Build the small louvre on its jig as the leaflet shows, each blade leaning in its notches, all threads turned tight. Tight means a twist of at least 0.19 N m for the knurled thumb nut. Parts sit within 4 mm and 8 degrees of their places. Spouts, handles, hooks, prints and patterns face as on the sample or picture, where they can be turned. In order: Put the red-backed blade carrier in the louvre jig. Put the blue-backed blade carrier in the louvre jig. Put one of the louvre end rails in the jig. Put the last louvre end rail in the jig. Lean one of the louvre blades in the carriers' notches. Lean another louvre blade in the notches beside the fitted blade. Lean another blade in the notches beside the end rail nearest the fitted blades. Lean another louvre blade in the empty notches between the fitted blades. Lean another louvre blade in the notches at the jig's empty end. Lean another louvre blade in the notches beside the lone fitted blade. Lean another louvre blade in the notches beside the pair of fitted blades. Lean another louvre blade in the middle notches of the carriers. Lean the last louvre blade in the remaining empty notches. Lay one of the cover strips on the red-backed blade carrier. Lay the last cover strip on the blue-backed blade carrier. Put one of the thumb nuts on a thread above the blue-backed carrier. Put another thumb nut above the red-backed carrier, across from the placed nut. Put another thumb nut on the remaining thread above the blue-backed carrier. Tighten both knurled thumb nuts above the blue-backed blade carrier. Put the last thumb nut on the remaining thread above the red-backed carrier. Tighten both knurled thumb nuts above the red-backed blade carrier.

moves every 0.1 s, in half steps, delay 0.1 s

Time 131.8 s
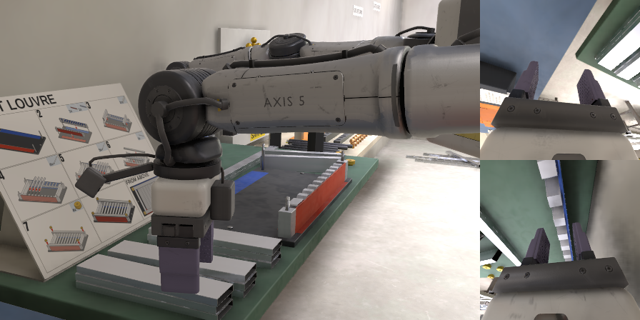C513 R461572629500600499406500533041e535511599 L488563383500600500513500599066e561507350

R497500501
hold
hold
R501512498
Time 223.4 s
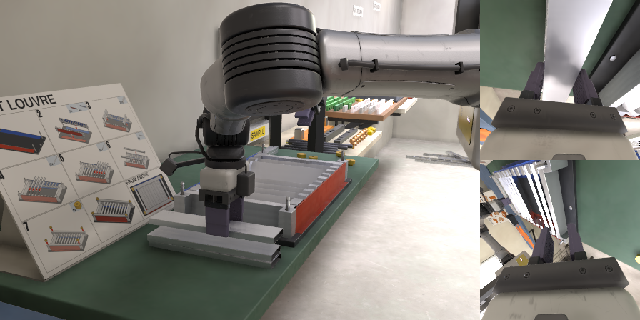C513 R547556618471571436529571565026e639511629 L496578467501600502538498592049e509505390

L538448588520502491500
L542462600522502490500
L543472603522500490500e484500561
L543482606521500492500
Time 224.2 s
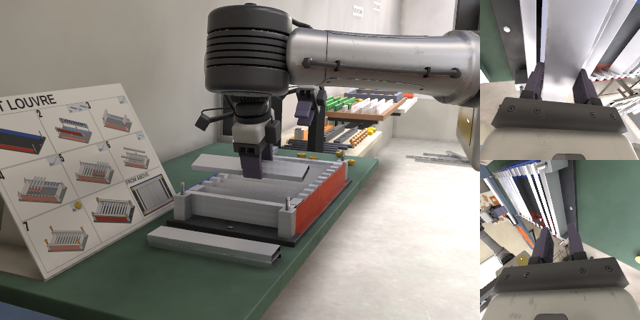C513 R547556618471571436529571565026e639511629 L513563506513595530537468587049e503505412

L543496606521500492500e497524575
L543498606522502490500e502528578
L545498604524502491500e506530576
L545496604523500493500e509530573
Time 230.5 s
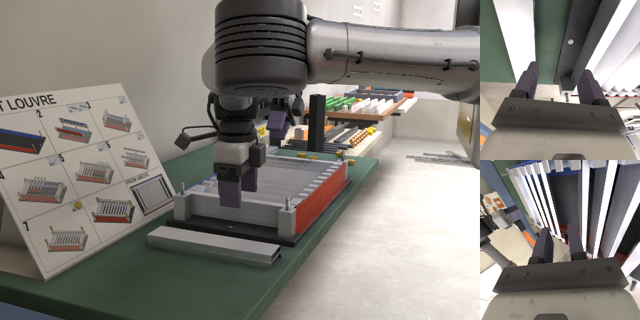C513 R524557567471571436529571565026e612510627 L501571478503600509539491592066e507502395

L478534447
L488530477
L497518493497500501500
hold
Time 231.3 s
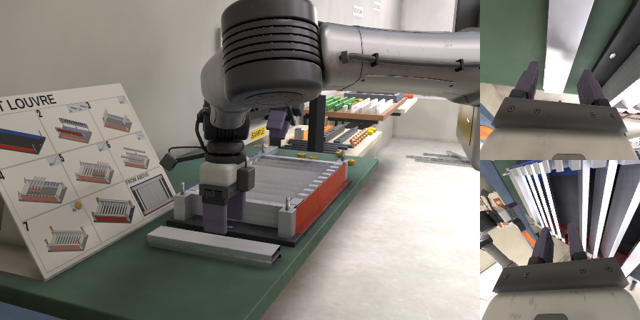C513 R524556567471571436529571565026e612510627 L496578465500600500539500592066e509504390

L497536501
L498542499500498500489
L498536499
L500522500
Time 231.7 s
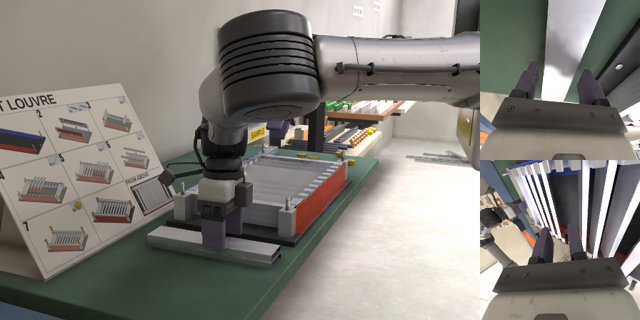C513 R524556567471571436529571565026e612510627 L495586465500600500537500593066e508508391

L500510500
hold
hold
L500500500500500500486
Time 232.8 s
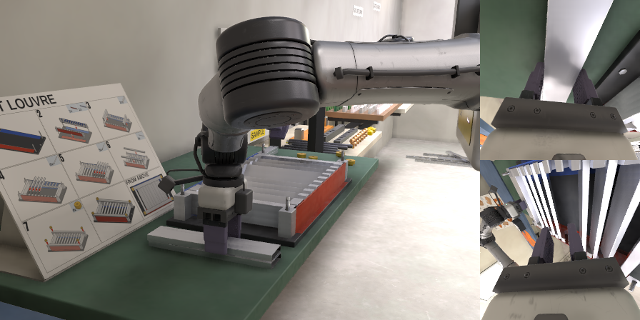C513 R524556567471571436529571565026e612510627 L495588465500600500537500593049e508510391

L502466504503500499500
L506440518508502498500e503468495
L513420533513502494500
L521418557519500493500
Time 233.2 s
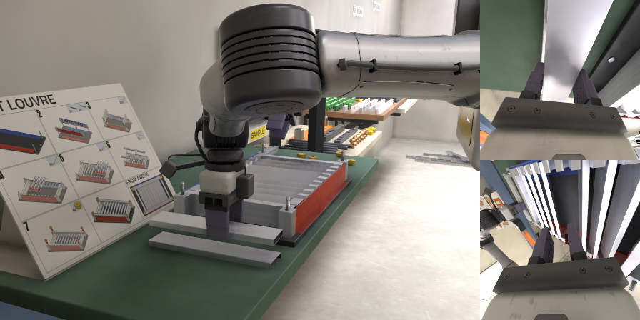C513 R524556567471571435529571565026e612510627 L496579467501600503538496592049e508506390

L532432575522500490500
L538450591522502490500
L541462598524502491500e484498549
L542472600525502489500e485500556
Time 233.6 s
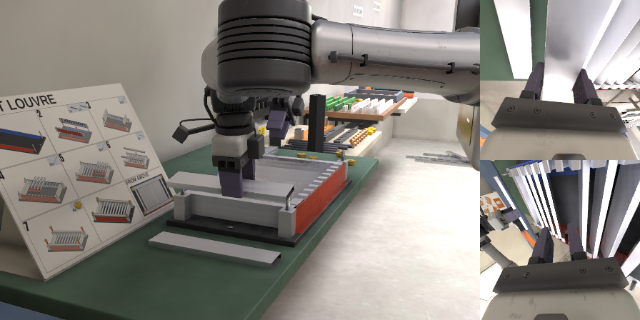C513 R524556567471571436529571565026e612510627 L503566484508598518538480590049e507502395

L543480603525500489500
L543488603525500489500
L545488604525500489500
L543492603524502491500e490526567
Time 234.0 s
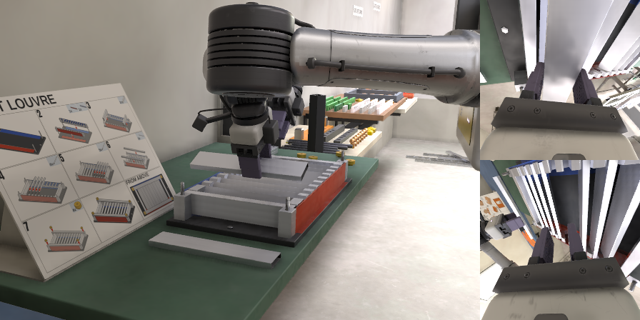C513 R524556567471571436529571565026e612510627 L512562506515592535536461585049e504504407

L543494603524502491500e493526570
L542494605525500489500e497526575
L543496603525500489500e500532573
L543500603524500491500e504534575
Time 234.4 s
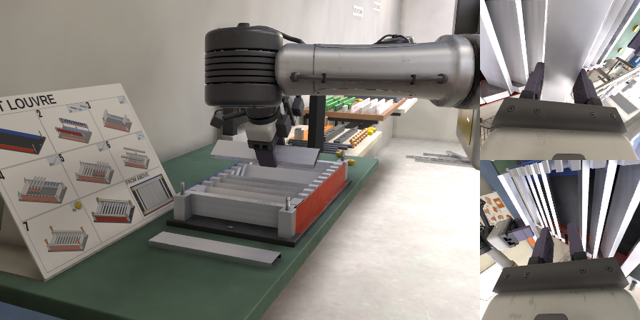C513 R524557567471571436529571565026e612510627 L521561528522583550533445577049e502510422

L541504602524500491500e508540572
L537520593521500492500e511546570
L532530578518502494500e513542559
L520536547509500496500
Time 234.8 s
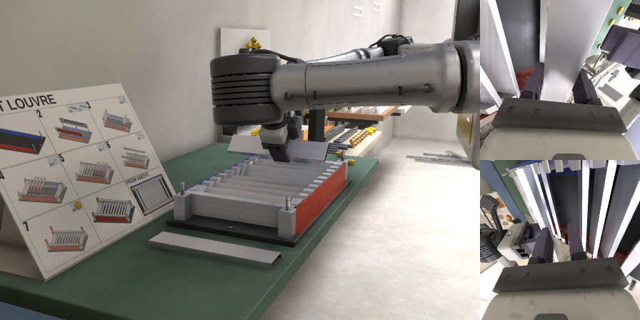C513 R524556568471571436529571565026e612510627 L530563548528573562529432567049e504518438

L508532521
L500520504502500501500
hold
hold
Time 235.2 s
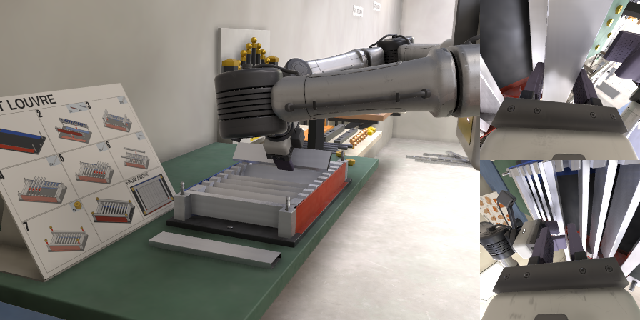C513 R524556567471571436529571565026e612510627 L532568553529571565529429565049e505523443

hold
R495510492 L497506493
R491522480 L496514488
R484538465 L491520480
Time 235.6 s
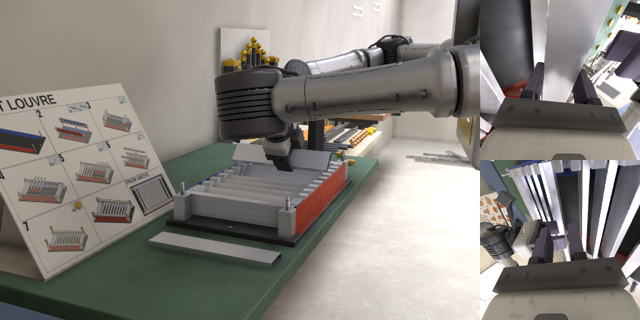C513 R523558567471571436529571565026e612510627 L531569552529571565529429565049e505524443

R480550453 L490522478
R479550454 L491520483
R483542462500500500491e459508487 L493514489
R489528475e473504491 L498506496
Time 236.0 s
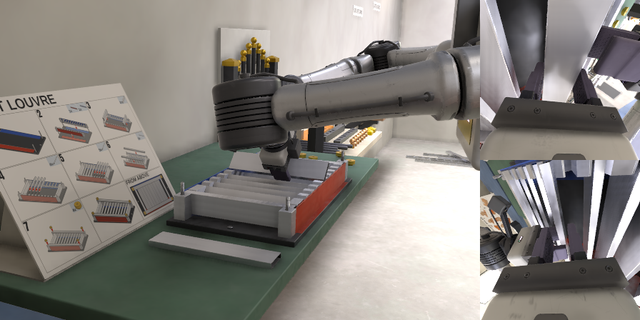C513 R519567557471571435529571565026e604514625 L529573548529571565529429565049e505526439

R494516487
R496508495
hold
hold
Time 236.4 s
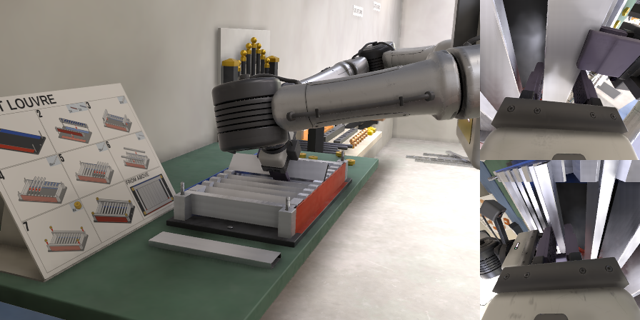C513 R518571554471571435529571565017e599515623 L529574548529571564529429565049e505527438

R502498501500500500489
hold
R500500500
hold
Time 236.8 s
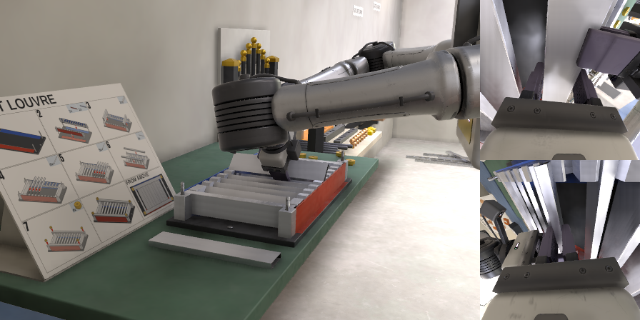C513 R518571555471571436529571565011e599515623 L529574548529571564529429565049e505527438

R500500500500500500495
hold
hold
L500500500500500500510
L500500500500500500507
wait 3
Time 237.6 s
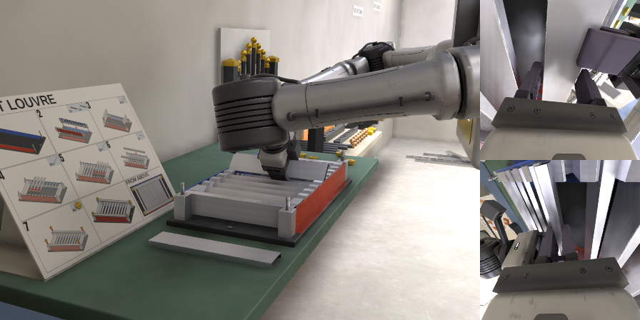C513 R518571554471571436529571565010e599515623 L529574548529571564529429565058e505527438

hold
L498494496
L494484487
L488466474497500501510
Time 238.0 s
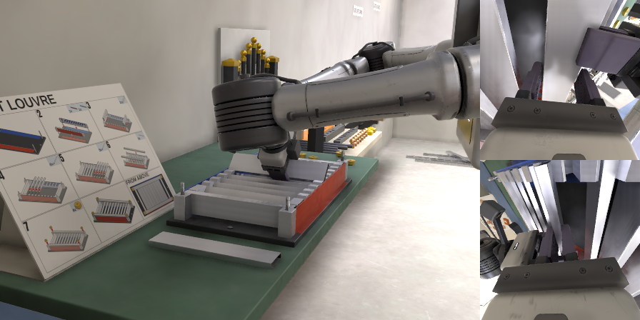C513 R518571554471571436529571565010e599515623 L529573547529571565529429565056e505527438

L484448465495500501500
R499502497 L478452452488500504500
R497506493501500498500 L470478433481500507500e491452450
R493516484 L466500414478498510500e494456445
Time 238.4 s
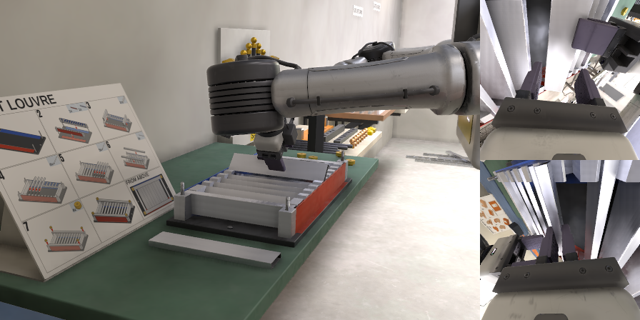C513 R518571554471571436529570565010e599515623 L525564538527575560531434569058e503520431

R489526475 L460510401474498512500e497462432
R487530471 L457514394471500513500e500466434
R489526475 L456518391471500513500e503468437
R491518483 L457516394472500511500e506470436
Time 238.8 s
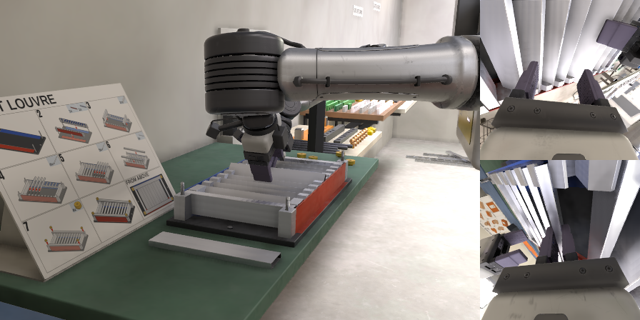C513 R516576549472571436529570565010e595517621 L517566517519587545535451580066e502512418

R495512490 L457516394470500510500e508472440
R497508493500500500510 L455516393469498512500e510476441
R499502497500500500504 L456516391471498513500e513478444
L457514394471500513500e514474446
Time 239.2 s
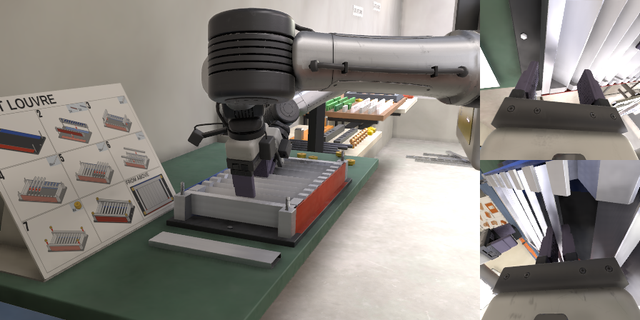C513 R515579547472571436529570565010e591518620 L508569494511596526537472588066e504506405

L457520394471500513500
R500498500 L458524400472500511500
L462536409476500509500
L471542431481500507500
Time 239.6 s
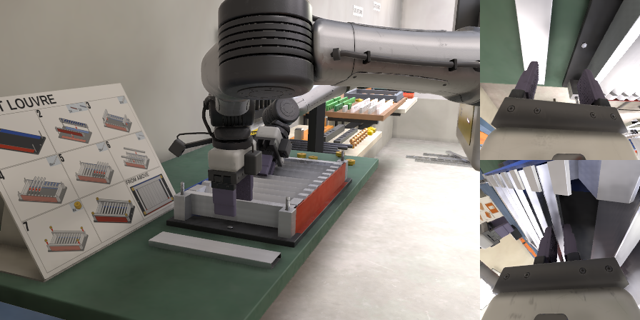C513 R515579547472571436529570565014e592518620 L499574473503600506539493592066e507503394

L485538463
L494526487
L498512499
L500504500e499494502
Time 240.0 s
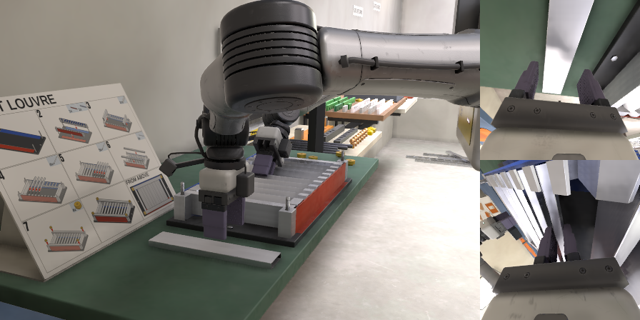C513 R515579547472571436529570565014e591518620 L496581465500600500539500592066e509505390

hold
hold
hold
hold
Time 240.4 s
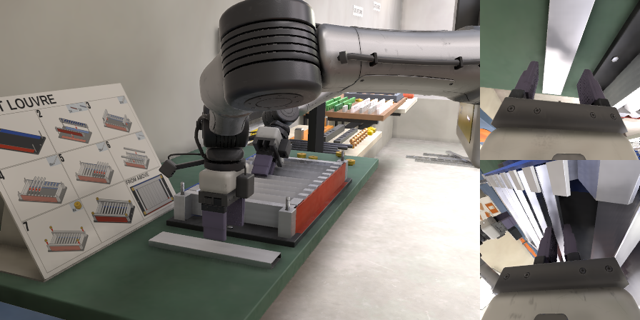C513 R515579547472571436529570565014e591518620 L496581465500600500539500592066e508505390

R505486510 L498510499
R510472522 L498524496500502500500
R514458534 L499538497
R520450545500500500512 L500542500499502502489
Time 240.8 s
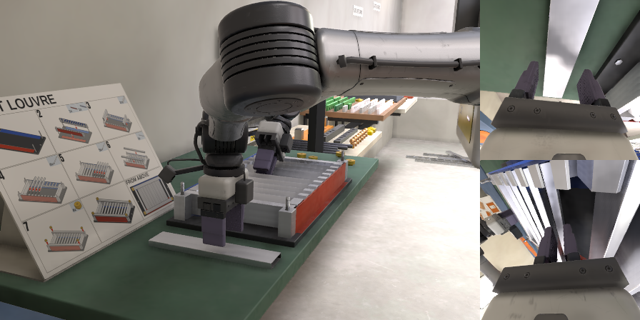C513 R516575550472571436529570565014e594517621 L495585465500600500540500592066e508506390

R527442560 L500534500
R534440575 L500522500500500500500
R538446584 L500510500
R538454584e571484517
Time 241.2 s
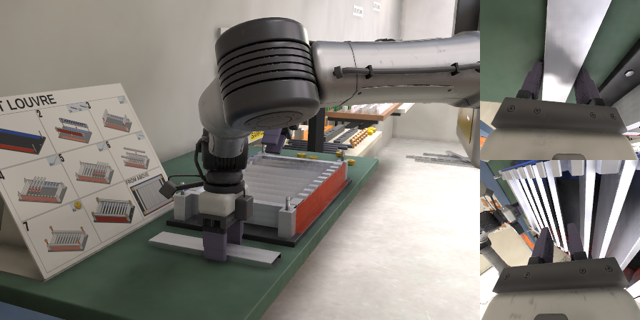C513 R522563564471571436529570565026e606513626 L495591465500600500540500592055e508510391

R529466564497500501500e552486511
R517478541
R507490519
hold
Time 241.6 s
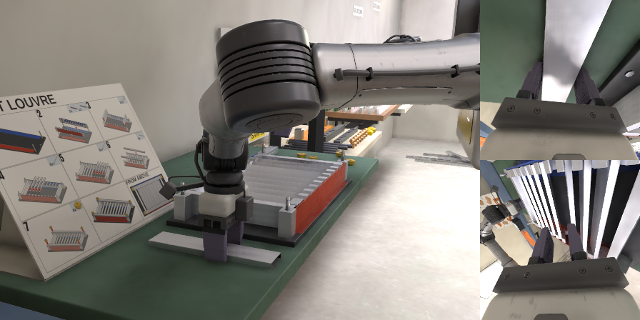C513 R528556576471570435529571564026e618510628 L495591465500600500540500592055e508510391

R500500500
L500500500500500500486
hold
hold
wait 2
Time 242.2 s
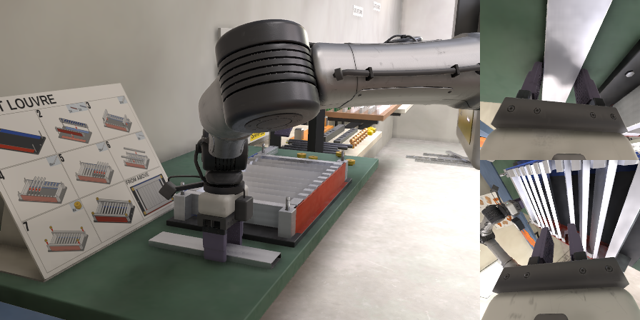C513 R528556576471571435529571564026e619510628 L495591465500600500540500592050e508510391

hold
hold
L500500500500500500492
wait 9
L500486500500500500490
L501466503501500498500
L504438512507500497500e503466495
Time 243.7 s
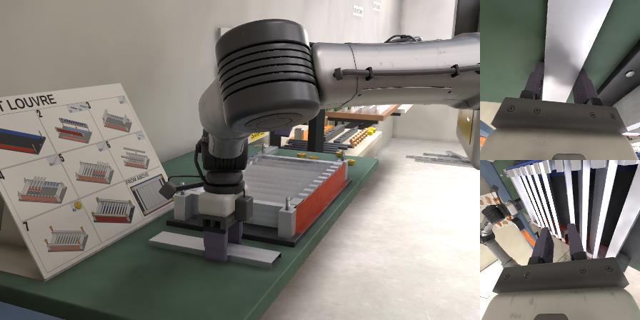C513 R528556576471571435529571564026e619510628 L495590465500600500540500592049e508510391

L511418525512500496500
L520412547516500493500
L529422569519500493500
L535436585521500492500
